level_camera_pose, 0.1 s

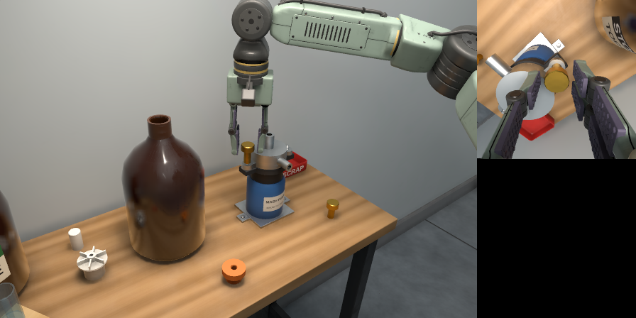R 29 391 731, 0 100 0, -100 0 8, 37. Base. Camera 584, 1 51 86, 100 -3 0
R507598433500600500400500508037 B500500500

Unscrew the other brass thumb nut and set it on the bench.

R507598433500600500416500554037
